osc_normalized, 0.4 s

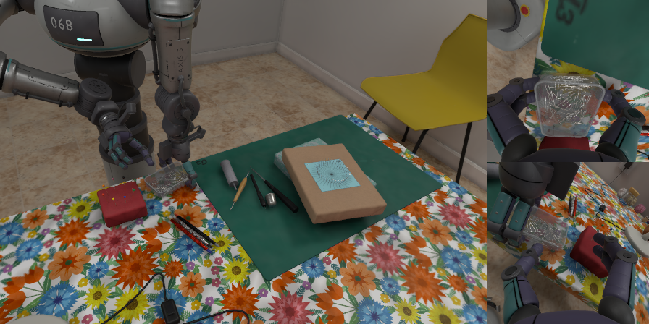R 274 172 46, 57 74 -36, 77 -33 54, 53, tips 0 -33 97, 8 32 97, -8 32 97. L 253 242 -1, 4 -3 -100, 57 82 0, 48, tips 0 31 85, 8 -29 85, -8 -29 85. Camera 732 415 471, -76 -7 -64, -15 99 7

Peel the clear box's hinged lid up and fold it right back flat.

[-0.022, -0.030, -0.106, 0.324, 0.171, -0.206, -0.21, 0.000, 0.028, -0.007, 0.000, 0.006, 0.000, 0.000, 0.006, 0.000, 0.000, 0.000, 0.000, 0.000, 0.000, 0.000, 0.20, 0.000, 0.000, 0.000, 0.000, 0.000, 0.000, 0.000, 0.000, 0.000]
